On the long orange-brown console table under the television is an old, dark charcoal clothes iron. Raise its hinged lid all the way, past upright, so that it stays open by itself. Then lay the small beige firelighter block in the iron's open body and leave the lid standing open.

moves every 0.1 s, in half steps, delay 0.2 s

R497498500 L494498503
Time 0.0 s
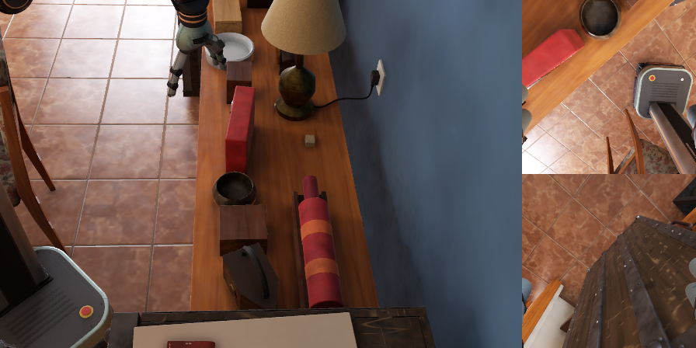C548 R396728331500600500567500574126t500425646i512574647m488574647e340695381 L469703503500600500433500426126t500575645i512426647m488426647e426640570

hold
L493500499497498500500
R496498502 L493502493494496500500
L491506486492492503500
L488508481487490505500
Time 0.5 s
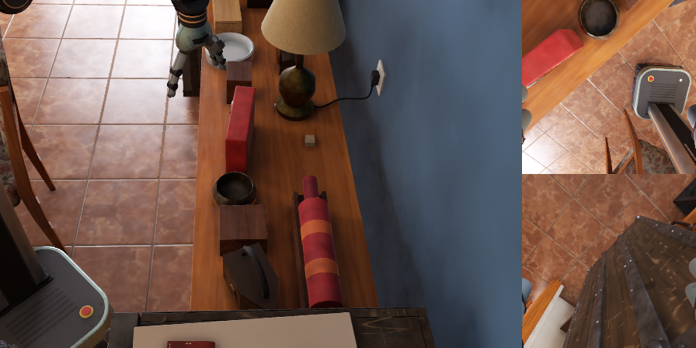C548 R396728330500600500567500574126t500425646i512574647m488574647e340695381 L469704502500600498434498425126t500575645i512426647m488426647e426642570

L485510472482486508500
L485510464478482509500
L485510458475478512500
L481510450472474515500
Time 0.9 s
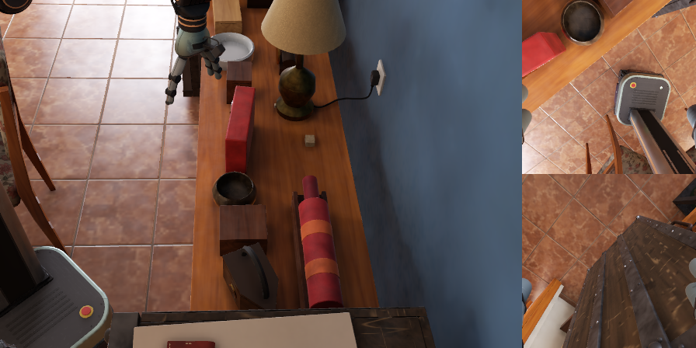C548 R396728331500600500567500574126t500425646i512574647m488574647e340695381 L467706496496599488440488421126t500575645i512426647m488426647e426645571

L480508443468470517500
L479502434464466521500
L481494424458460527500
L486484421456456533500
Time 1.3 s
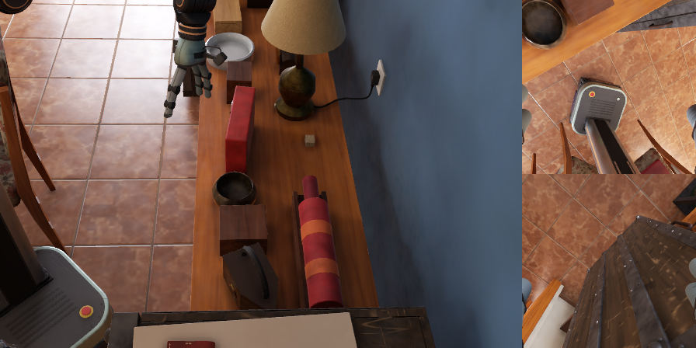C548 R396728331500600500567500574126t500425646i512574647m488574647e340695381 L465708484490593466459465416126t500575645i512426647m488426647e427651571

L490474420455452540500
L497464418452448545500
L506454421451448553500
L513446427451448558500
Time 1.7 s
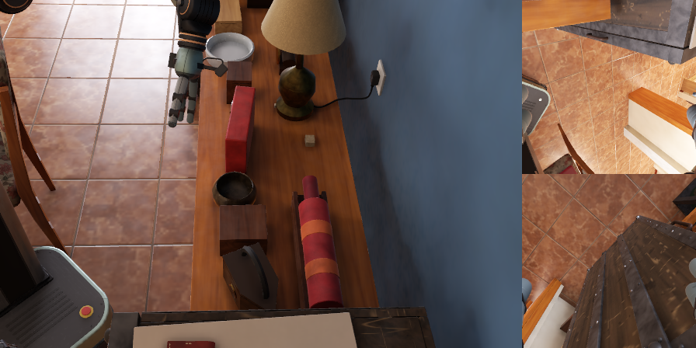C548 R396728331500600500567500574126t500425646i512574647m488574647e340695381 L463704466484574434500433425126t500575645i512426647m488426647e427664571

L523438434447446565500
L534432444447448571500
L545430455446450578500
L555430464443454587500
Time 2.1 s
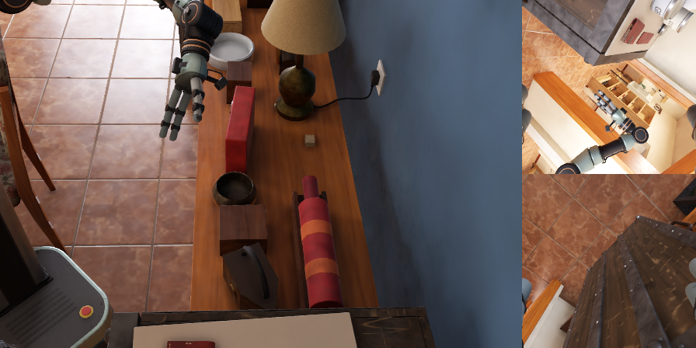C548 R396728331500600500567500574126t500425646i512574647m488574647e340695381 L468692451491538408555425463126t500575645i512426647m488426647e426677569

L564436478441456592500
L572444491438460598500
L579456503437464600500
L584472513434468603500
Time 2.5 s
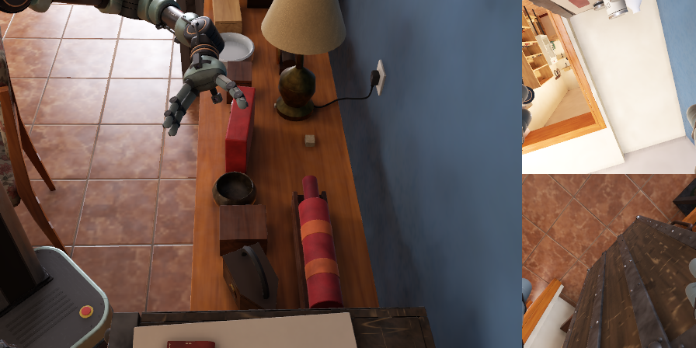C548 R396728331500600500567500574126t500425646i512574647m488574647e340695381 L481677444512498401595470512126t500575645i512426647m488426647e425691563

L584490521431472603500
L580510526428476603500
L580530529425478603500
L575550529425480603500
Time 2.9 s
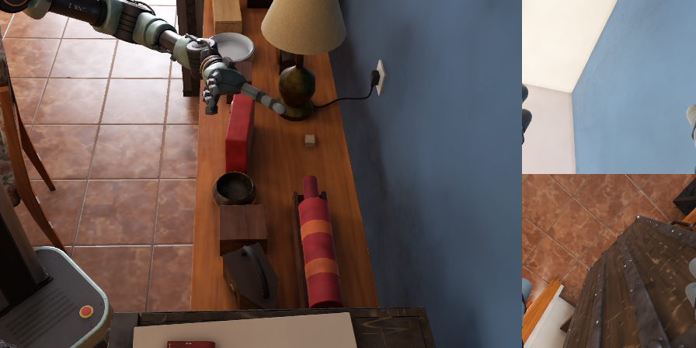C548 R396728331500600500567500574126t500425646i512574647m488574647e340696381 L501672447545472415581553526126t500575645i512426647m488426647e422704555

L567572528423480603500
L557592524421478602500
L546608516423476600500
L535622503427472599500
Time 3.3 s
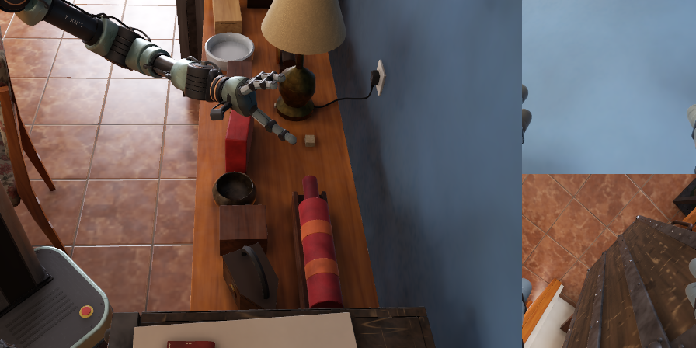C548 R396728331500600500567500574126t500425646i512574647m488574647e340696381 L518685453577478439519598489126t500575645i512426647m488426647e418715544

L524618489439472591500
L513618477450472585500
L503606467464474576500
L493592458478478570500
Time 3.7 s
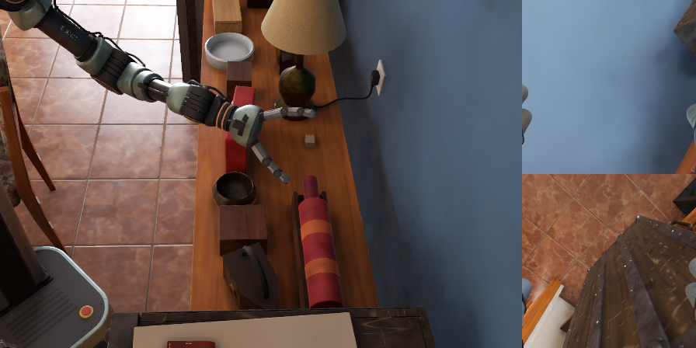C548 R396728331500600500567500574126t500425646i512574647m488574647e340696381 L526711453591512460464572441126t500575645i512426647m488426647e414723530

L487572449491486563500
L483554445500494555500
L478536444506502549500
L474522443510508542500
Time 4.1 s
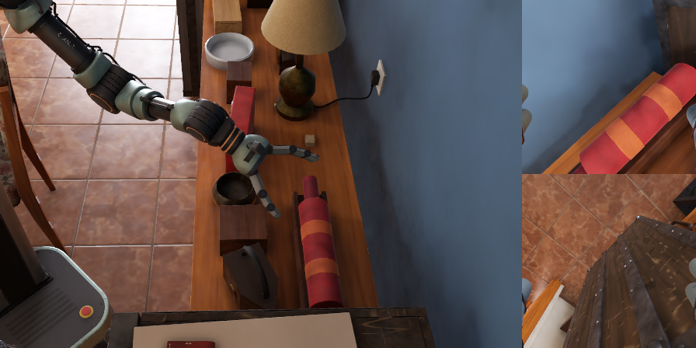C548 R396728330500600500567500574126t500425646i512574647m488574647e340696381 L525731444580550468446540426126t500575645i512426647m488426647e416722512

L470510444510512536500
L464502447510514534500
L462494450509516531500
L460490455508518527500
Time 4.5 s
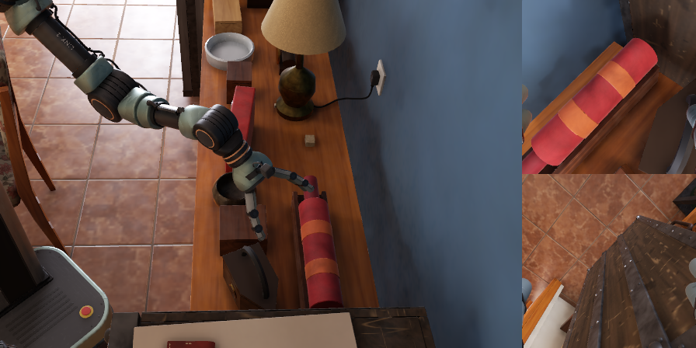C548 R396728330500600500567500574126t500425646i512574647m488574647e340696381 L519737431560573467431525432126t500575645i512426647m488426647e421715498

L460486457506518522500
L462484462506516520500
L464482466505516518500
L467482471503514517500
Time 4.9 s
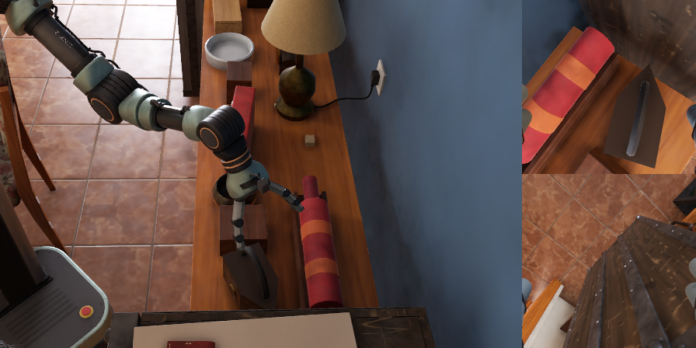C548 R396728330500600500567500574126t500425646i512574647m488574647e340696381 L511735421541584465420515442126t500575645i512426647m488426647e424708488

L470484477503514514500
L474486481503510511500
L480488487502508507500
L486490492502506504500
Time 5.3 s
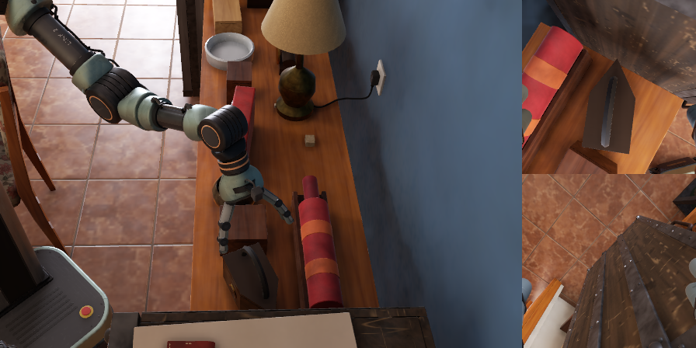C548 R396728330500600500567500574126t500425646i512574647m488574647e340696381 L504732415527589465413507451126t500575645i512426647m488426647e426702482

L491494497
L494496500
hold
hold
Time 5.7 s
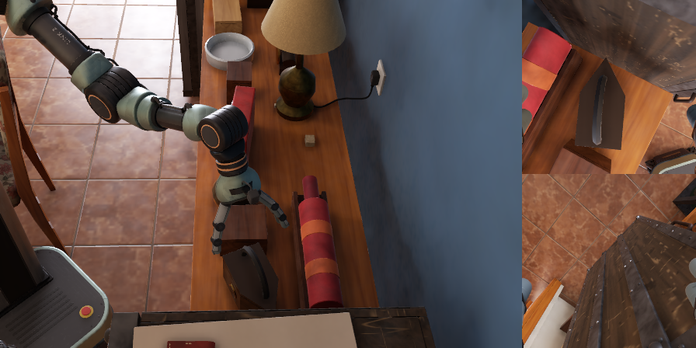C548 R396728330500600500567500574126t500425646i512574647m488574647e340696381 L502731413524590465411505454126t500575645i512426647m488426647e426699480

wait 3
L496496504
hold
L496496504
hold
hold
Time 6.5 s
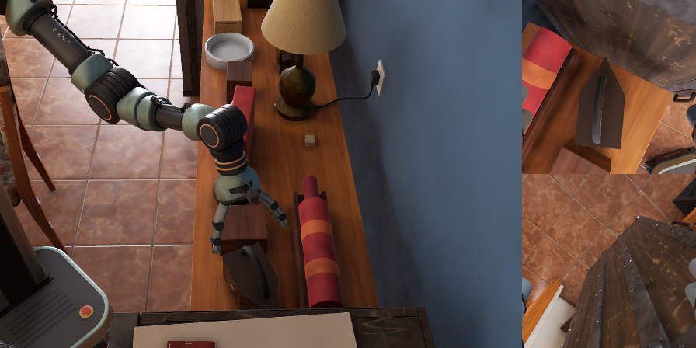C548 R396728330500600500567500574126t500425646i512574647m488574647e340696381 L502731414524590465411505454126t500575645i512426647m488426647e426700481

L502516504t500495500i500505500m500505500
L509536508503498497500t500488500i500512500m500512500
L512552511503498494500t500488500i500512500m500512500
L510558510503498494500t500490500i500511500m500511500
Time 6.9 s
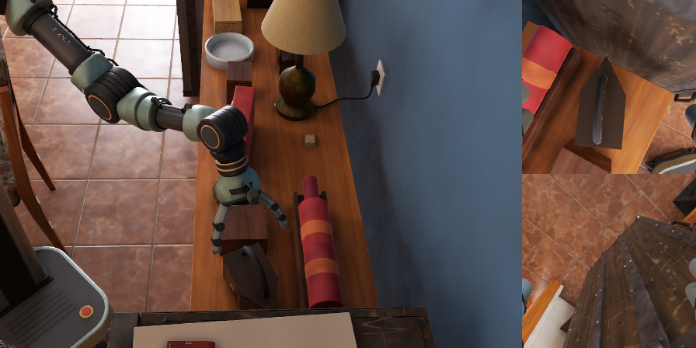C548 R396728330500600500567500574126t500425646i512574647m488574647e340696381 L502733414524591465411505454126t500572646i512429647m488429647e426700481

L509562508503498494500t500493500i500511500m500511500
L507566507503498494500t500494500i500511500m500511500
L503564506503498494500t500495500i500511500m500511500
L500564506501500496500t500494500i500511500m500511500
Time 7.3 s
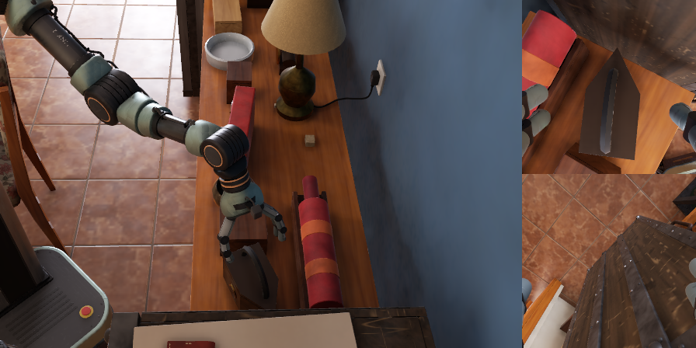C548 R396728330500600500567500574126t500425646i512574647m488574647e340696381 L505746416528590467412510453099t500559646i512444647m488444647e425702482

L499558504501500496500t500493500i500511500m500511500
L499552504t500492500i500511500m500511500
L497544503t500491500i500512500m500512500
L499536501t500491500i500512500m500512500
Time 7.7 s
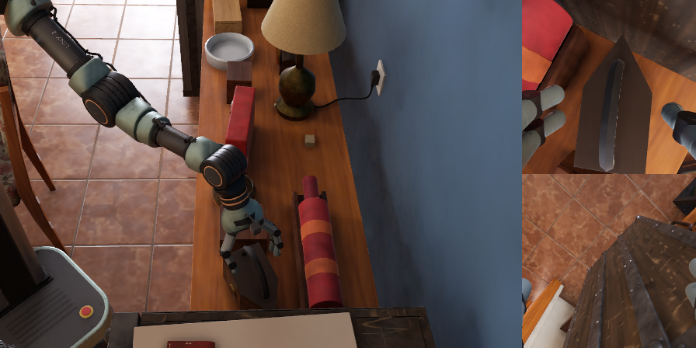C548 R396728330500600500567500574126t500425646i512574647m488574647e340696381 L506760416531590469413513453078t500552646i512457647m488457647e423704482

L496528502t500491500i500505500m500505500
L496522502t500491500i500508500m500508500
L496514502t500489500i500513500m500513500
L497506503t500488500
